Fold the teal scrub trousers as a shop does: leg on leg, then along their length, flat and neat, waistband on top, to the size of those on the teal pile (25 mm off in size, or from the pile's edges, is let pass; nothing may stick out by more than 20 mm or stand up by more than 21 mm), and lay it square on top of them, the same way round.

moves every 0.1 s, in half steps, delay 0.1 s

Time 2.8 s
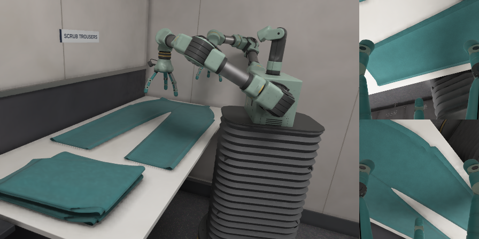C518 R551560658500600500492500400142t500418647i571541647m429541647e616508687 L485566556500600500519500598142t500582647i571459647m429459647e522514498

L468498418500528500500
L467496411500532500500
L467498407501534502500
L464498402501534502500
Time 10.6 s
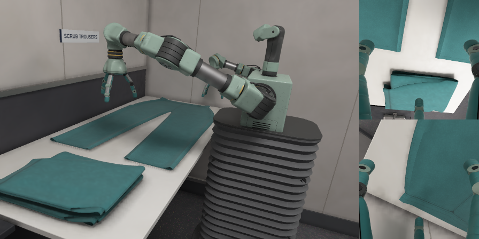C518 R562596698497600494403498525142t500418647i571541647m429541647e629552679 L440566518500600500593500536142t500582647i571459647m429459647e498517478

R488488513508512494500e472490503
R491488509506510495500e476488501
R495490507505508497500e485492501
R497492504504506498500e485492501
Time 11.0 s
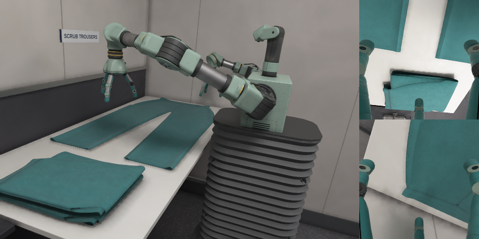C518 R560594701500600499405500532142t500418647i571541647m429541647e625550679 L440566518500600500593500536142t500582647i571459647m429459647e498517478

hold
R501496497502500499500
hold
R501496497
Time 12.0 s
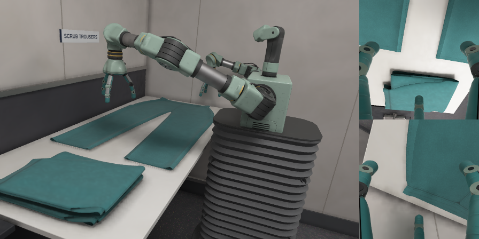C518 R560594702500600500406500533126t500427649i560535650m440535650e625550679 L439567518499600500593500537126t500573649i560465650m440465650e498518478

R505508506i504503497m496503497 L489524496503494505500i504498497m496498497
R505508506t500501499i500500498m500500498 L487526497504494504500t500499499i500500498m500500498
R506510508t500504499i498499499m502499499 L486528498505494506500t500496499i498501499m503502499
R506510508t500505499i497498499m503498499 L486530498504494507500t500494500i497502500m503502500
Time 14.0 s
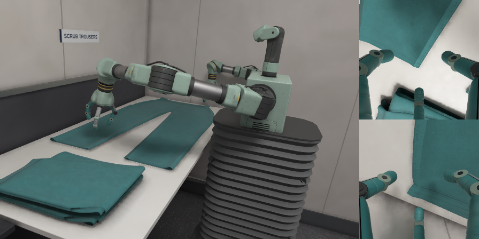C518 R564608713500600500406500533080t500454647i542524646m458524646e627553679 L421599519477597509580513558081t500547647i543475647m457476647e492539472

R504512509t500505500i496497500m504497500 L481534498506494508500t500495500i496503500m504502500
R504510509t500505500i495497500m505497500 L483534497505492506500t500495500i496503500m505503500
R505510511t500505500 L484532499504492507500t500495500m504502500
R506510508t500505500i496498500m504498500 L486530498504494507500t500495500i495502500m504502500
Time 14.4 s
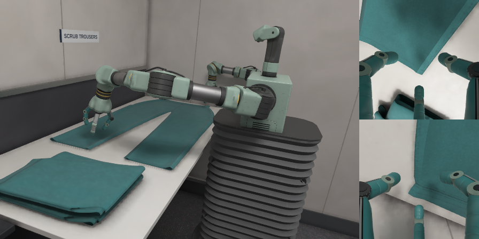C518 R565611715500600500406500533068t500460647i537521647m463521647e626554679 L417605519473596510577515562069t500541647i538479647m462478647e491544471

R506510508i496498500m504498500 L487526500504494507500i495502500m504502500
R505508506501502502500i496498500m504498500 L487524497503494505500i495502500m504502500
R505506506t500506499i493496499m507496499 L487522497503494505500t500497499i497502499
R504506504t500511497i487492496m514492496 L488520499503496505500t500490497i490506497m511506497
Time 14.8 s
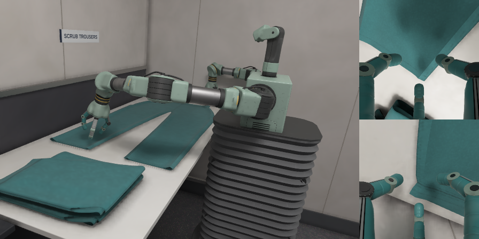C518 R566613716500600500406500534058t500464647i533519646m467519646e626554679 L414610519469595511574517565060t500537647i533481647m466480647e490547472

Rt500499500i499500500m501500500 L495514498t500499500i499501500m502501500
R503500501i503502501 Lt500502501
L501500497
hold
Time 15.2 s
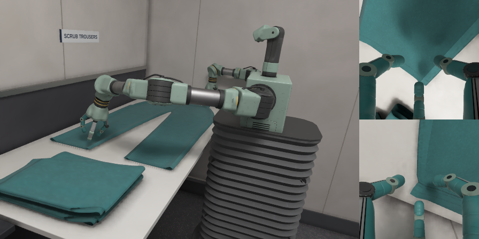C518 R566614717500600500406500534055t500464646i531518646m469518646e626555679 L413612519468594511573517566056t500536647i531482646m469482646e490549472

Lt500501500
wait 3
R502494495
R502492495
hold
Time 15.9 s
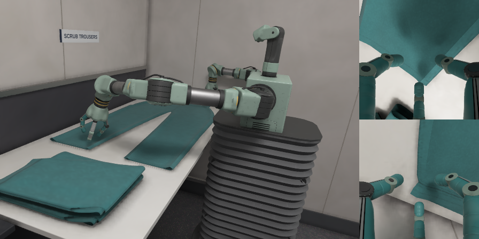C518 R566614717500600500406500534057t500463647i532518646m469518646e627555679 L413612519468594511573517566057t500537647i531482647m468482647e490549472

hold
hold
R501504497 L501504497
R501510497 L501510497
R501518497 L502518499
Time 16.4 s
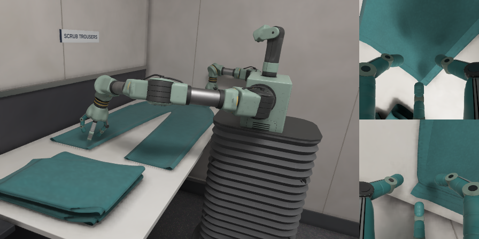C518 R566614717500600500406500534057t500463647i532518646m469519646e627555679 L413613519468594511573517566057t500537647i531482647m468482647e490549472

R501522497 L500522500
R501524497 L499524498
R501524497 L499524498
R501520497 L501520497
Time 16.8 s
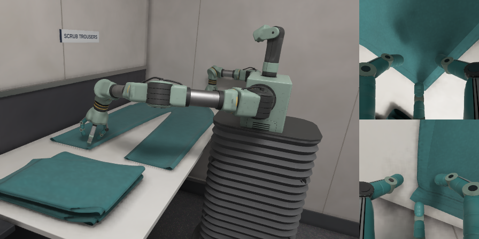C518 R566619717500600500406500534057t500463647i532518646m469519646e626556679 L413618519468594511573517566057t500537647i531482647m468482647e490552473

R501516497 L502518499
R501510497 L501510497
hold
hold
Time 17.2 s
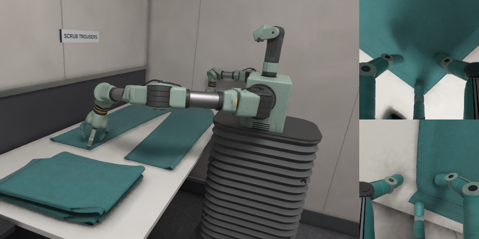C518 R566622717500600500406500534057t500463647i532518646m469518646e626556679 L413620519468594511573517566057t500537647i531482647m468482647e490553474

hold
R503500496m499500500 L502502499
R503504496 L502506499
hold
Rm499500501 L503504496
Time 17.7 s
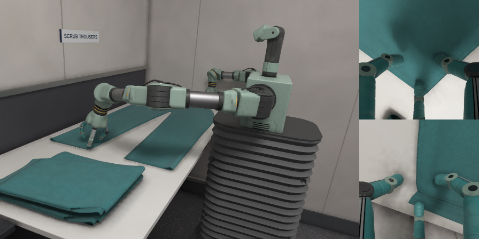C518 R566622717499600500406499534057t500463647i531519646m468519646e626556679 L413620520468594512573517566057t500536646i531482647m469481647e490554474

Lt500501500m499500500
hold
R502502499
Ri501500501
hold
Rm500500501
Rt500505499i494496499m506496499 L504504498t500493499i491505498m508505498
Rt500503500i497498500m502498500 Lt500485496i481511493m519511494
Rt500507499i491495498m509495498 L504504496t500474490i468518483m531518484
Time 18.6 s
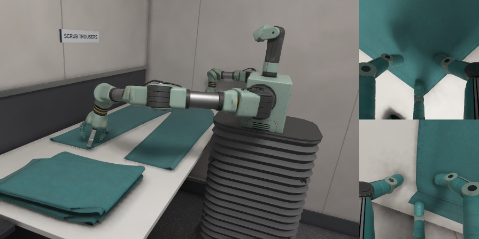C518 R566622717499600500406499534053t500466646i531517647m470517646e626557679 L413621520468594512573517566050t500534646i528484646m472483645e490554474

Rt500515495i479489492m519489493 L504502494t500470486i466519478m534520478
Rt500501500i497499499m501499500 Lt500508504i512493506m488494506
Rt500508498i490494497m509494497 L506498499t500516509i519488512m482488512
Rt500496503i506503504m494503504 L507498496
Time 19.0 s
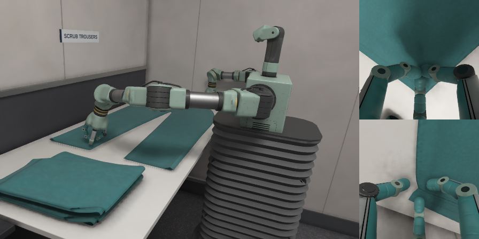C518 R566623717499600500406500534031t500474644i520511643m481511643e626557679 L413621519468594511573517566011t500517642i510495639m489495640e490554473

R501496497t500502500i497498500m503498501 Lt500504502i507496504m494496503
Rt500498502i504502503m496502503 Lt500501501i501499501m498499501
Rt500504499i495497499m504498499 L505502497t500533503i487507495m512507495
Rt500514495i483490492m516491492 Lt500499495i455526478m543525479
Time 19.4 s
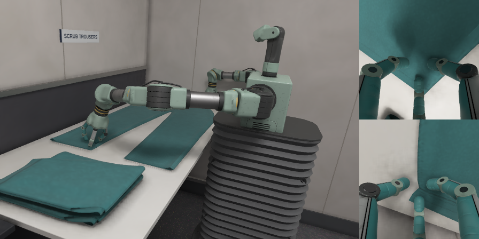C518 R566622717499600500406499534031t500474646i520511645m481511645e626557679 L413621519467594511573517566033t500524646i523487646m479488646e490554472

Rt500503501i499500502m500500502 L508504498t500485490i447531464m552530465
Rt500498502i505503503m495503503 Lt500474487i458524468m542524468
Rt500501501i499500501m500500501 L505502497t500507504i505489505m495488506
Rt500513495i485491492m515491492 Lt500501506i512481504m488480504
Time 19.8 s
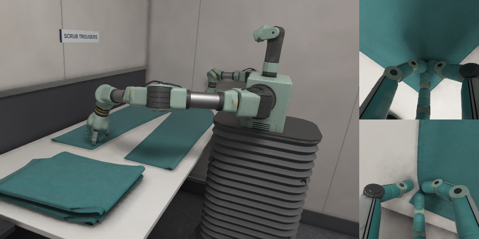C518 R566622717500600500406500534020t500479646i514509644m485509644e626557679 L414622519468594511573517566013t500521641i505510643m496510643e490554472

Rt500517492i481488488m520488488 Lt500498505i509483503m490482503
Rt500521488i476485481m525485481 L505502497t500494503
Rt500494505i508506506m492506506 L504504496t500501499i489505496m510505496
Rt500499502i499501502m501501502 L504504494t500492494i475514486m525514486
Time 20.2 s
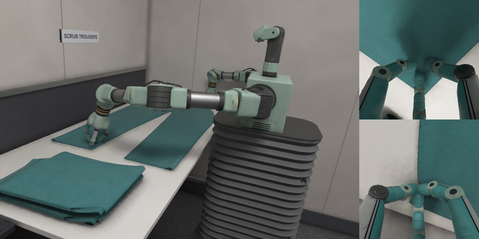C518 R566623717500600500406500534000t500491641i505501640m494501640e626557679 L415621519468594512573517566017t500518646i514492647m487492646e490554471

Rt500493505i506505506m493506506 L504504494t500482488i465520473m535520474
Rt500497502i503503503m496503503 Lt500477485i466518468m534519468
Rt500506497i493496496m507496496 L505498497t500481488i466514469
Rt500518490i480488485m521488485 Lm533514469
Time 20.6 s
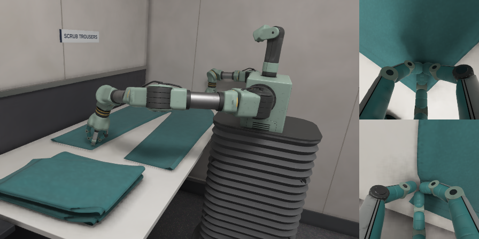C518 R566622717500600500406500534008t500486646i509505645m490506645e626557679 L415622519468594511573517566000t500513641i505503643m496503642e490554470

Rt500521488i476486481m524486481 L505498497m534514469
R501496497t500521486i474486476m526486477 L504498496t500481488i466513468m534514468
Rt500497504i502502505m497503505 L504498496
Rt500497504 L504498496
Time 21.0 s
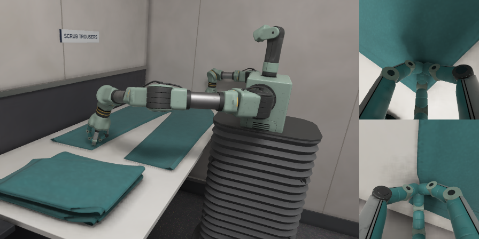C518 R566623717500600500406500534000t500493643i505502642m495502642e626557679 L415622518468594511573517566001t500513641i505504643m496504643e490554470

Rt500499503m498502504
Rt500503501i498499501m503499501
Rt500505500i496498500m504498500
Rt500506500i496498500m505498500
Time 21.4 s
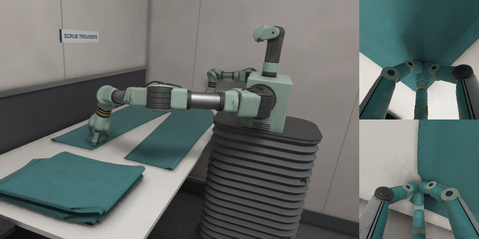C518 R566622717499600500406499534000t500491647i506503647m492504647e626556679 L416622518468594511573517566001t500513641i505504643m496504643e490554469

Rt500507499i495497500m506498500
Rt500508498m506497499
Rt500511494i490494493m511494493
Rt500524485i474485479m527485479
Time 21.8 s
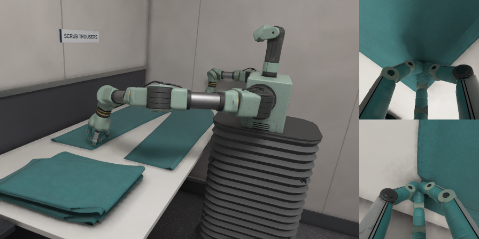C518 R566622717499600500406499534000t500492649i505503648m493503649e626556679 L416622518468594511573517566001t500513641i505504643m496504643e490554470

Rt500534475i463478462m539479462
Rt500536472i461477457m541477457
hold
Rm540478457
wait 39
R505496497 L505494497
R509490496 L507488496
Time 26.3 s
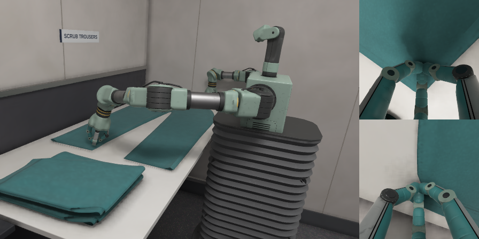C518 R566622717499600500406499534000t500494648i504503647m494502648e626556679 L416622518468594511573517566001t500513641i505504643m496504643e490554469

R513484494 L511484495
R513478494 L513480494
R513476494 L514480493
R513476494 L514480493t500508506i499494504m500494504
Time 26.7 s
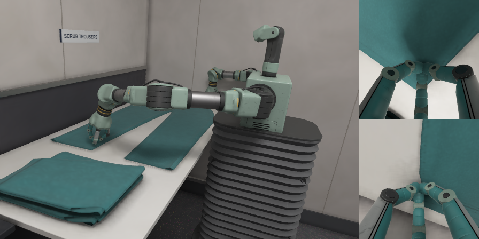C518 R568620716499600500406499534000t500494648i504503647m494502648e629556679 L417620518468594511573517566001t500513641i505504643m496504643e491552467

R512478492 L513480494t500506506i498494504m502495504
R510482493t500508495i492494494m510495493 L511482495t500504504m501495502
R507488496t500506496i494495495m508496495 Lt500498501m502498500
R504492498t500506496i495495495m507496495 L505494497t500495500
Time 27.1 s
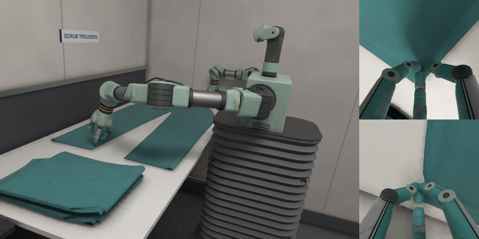C518 R569617715499600500406499534000t500493648i505504648m494503648e631556679 L419617517468594511573517566005t500518647i507498648m494498648e492550465

Rt500512492i486490489m515491489 Lt500495500
Rt500511493i488492491m513492490 Lt500495500i497500498
Rt500504497i496497497m505496496 Lt500496500i499499498m501499499
Rt500503498i498498498m504497497 Lt500498500i503497498m497497499
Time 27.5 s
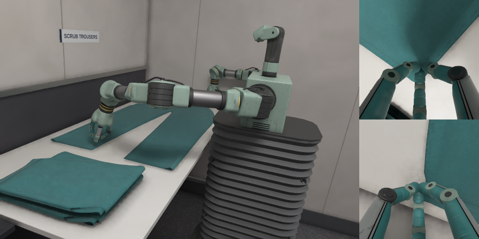C518 R570616716500600500406500534000t500493647i505503646m493503647e630556679 L419617517468594511573517566001t500512647i507498648m494498648e492550465

R496496497t500501499i500499499m501499499 L500496500t500497500i501498499m499498499
R495498498t500493499i507503500m494503499 L498496501t500503500i504496499m495496499
R490498498t500494499i506503500 L497498504t500501500i501499500m498498500
R492498497t500491500i509505501m492505500 L497498504t500506500i506497500m494496500
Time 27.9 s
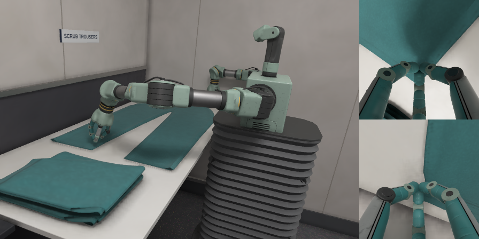C518 R569616716500600500406500534004t500489646i508505646m491504646e630556679 L419616517468594511573517566006t500511647i509495646m491495646e491550466

R492496497t500497501i504502501m496503501 L497498504t500502500i502499500m498499500
R493496499t500495500i506503500m495504500 L497496504t500506500i506496500m494497500
R493498499t500499500i502501500m498502500 Lt500502500i502499500m498499500
R493498499t500495500i505503500m496503500 L498496501t500507500i506496500m494496500
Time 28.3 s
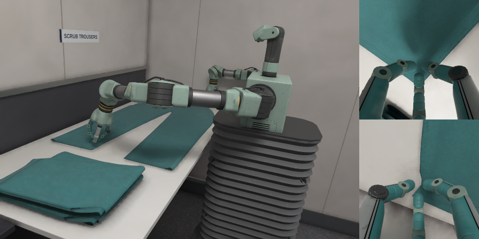C518 R567617716500600500406500534019t500482646i515508647m485508646e628556679 L418616518468594511573517566016t500516647i513492646m486492646e491550467

R492498497t500498500i502501500m499501500 L496498502t500502500i502499500m498499500
R492496497t500494500i505503500m495503500 L496498502t500507500i507496500m494496500
R492498497t500498500i501501500m499501500 L497498504t500502500i502499500m498499500
R493498499t500495500i505503500m495503500 L498496501t500507500i507496500m494496500
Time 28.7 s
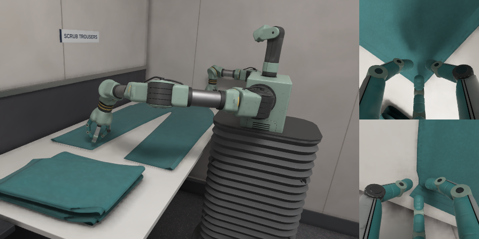C518 R566617716500600500406500534027t500478646i519510647m481510646e626556679 L417616519468594511573517566027t500522647i518489646m482490646e491550468

R493498499t500499500i501501500m499501500 L497496504t500502500i502499500m498499500
R493496499t500494500i505503500m495504500 Lt500507500i506496500m493496500
R492496497t500498500i501501500m499501500 L497498504t500502500i502499500m498499500
R492496497t500493500i506504500m494504500 L498498501t500507500i506496500m493496500
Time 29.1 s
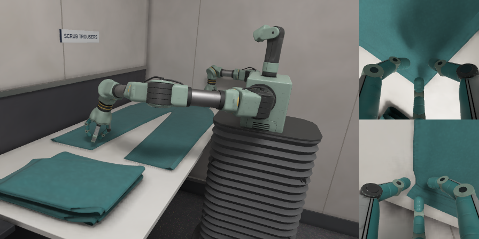C518 R564617716500600500406500534036t500474647i522513647m478513646e625556680 L417616520468594511573517566038t500527647i523487646m477487646e491550470

R492498497t500498500i502501500m498501500 L496496502t500502500i502499500m498499500
R492498497t500494500i506504500m493504500 L498496501t500507500i507496500m493496500
R492498497t500499500i501501500m498501500 L496496502t500502500i502499500m499499500
R492496497t500494500i506504500m494503500 Lt500507500i507496500m494496500
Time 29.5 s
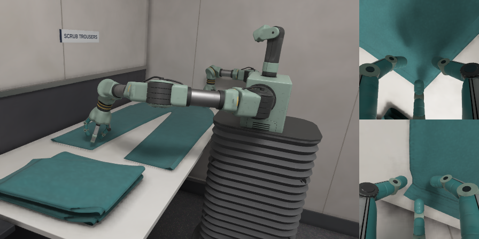C518 R562617716500600500406500534046t500469647i527515647m473516646e623556680 L416616521468594511573517566049t500533647i528484646m472484647e490550471

R493496499t500498500i501501500m499501500 L496496502t500501500i501500500m499499500
R493496499t500493500i507504500m494504500 L499496503t500507500i506497500m493497500
R493498499t500498500i502501500m499501500 L497496504t500501500i501500500m498500500
R492498497t500493500i507504500m493504500 L499498503t500507500i507496500m493496500
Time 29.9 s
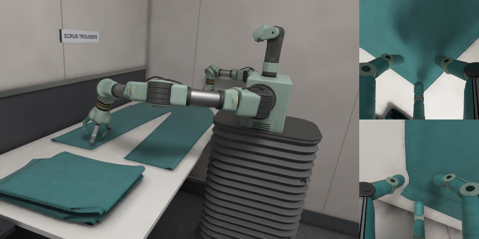C518 R561617716500600500406500534056t500463647i531518647m469518647e622556680 L415616521468594511573517566059t500538647i532482646m468481647e490550472

R492498497t500499500i501500500m499500500 L496498502t500501500i501499500m499499500
R490496498t500493500i506503500m493503500 L498496501t500507500i507496500m493496500
R490496498t500499500i501500500m499500500 L496496502t500501500i501499500m499499500
R492496497t500493500i507504500m493504500 L499496503t500508500i507496500m493496500
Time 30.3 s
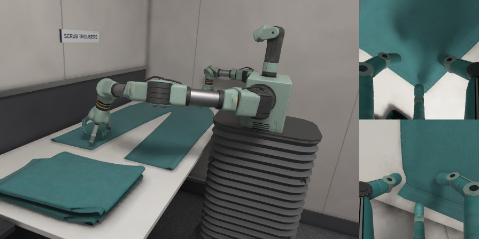C518 R559617716500600500406500534066t500458647i535520647m464520647e620556680 L414616522468594511573517566069t500543647i537479646m463479647e490551474

R494496496t500499500i501501500m499501500 L497496504t500501500i501499500m499500500
R495498498t500493500i507504500m493504500 Lt500508500i507496500m493496500
R493498499 L498496501t500501500i501499500m499499500
R492498497t500495500 L498498501t500508500i507496500m493496500
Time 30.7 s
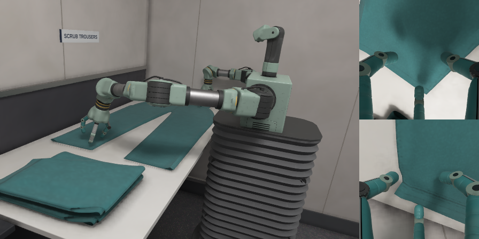C518 R558618716500600500406500534076t500453647i540523647m460523647e619556680 L413616523468594511573517566080t500548647i541476647m459476647e490551475

R490496498 L497498504t500501500i501499500m499499500
R492496497 L497498504t500508500i508496500m493496500
R493496499 L496496502t500501500i502499500m499499500
R492498497 L498496501t500508500i508496500m493496500
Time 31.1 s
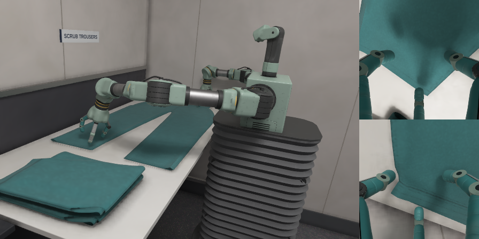C518 R556618716500600500406500534083t500450647i543525647m457525647e617556680 L412616524468594511573517566093t500555647i547473647m453473647e490551477

R492498497 L498496501t500503500i501499500m499499500
R492498497 L499496503t500508500i507496500m493496500
R492496497 L497496504
R495500498 L499500503
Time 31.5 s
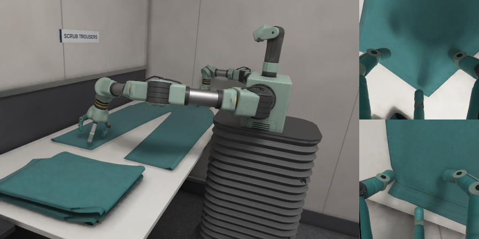C518 R554618716500600500406500534083t500450647i543525647m457525647e615556680 L412615524468594511573517566103t500560647i551470647m449471647e489551479

R496504497 L500504500
R501510497 L503510496
R501512497 L503512496
R503514496 L503514496
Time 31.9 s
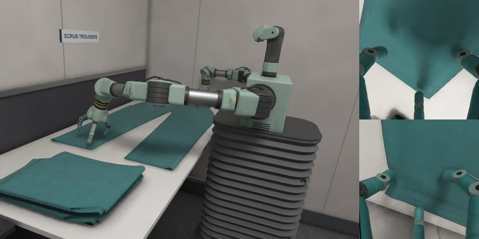C518 R554619716500600500406500534083t500450647i543525647m457525647e615556680 L411617525468594511573517566109t500563647i554469647m446469647e489552479

R502512499 L503514496
R501508497 L503510496
hold
hold
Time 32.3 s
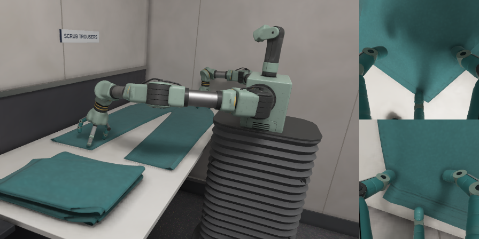C518 R554622717500600500406500534083t500450647i543525647m457525647e615557680 L411619525468594511573517566109t500563647i554469647m446469647e489553479

Lm499500500
Ri500500499m500501500
Rt500501500m501500500 Lt500498499m499500499
Rt500504500i496498500m505498500 Lt500495500i496502500m503502500
Rt500509499i489494499m511494499 Lt500490500i490506500m510506500
Rt500514498i483490497m517490497 L504498498t500486500i483510500m516510500
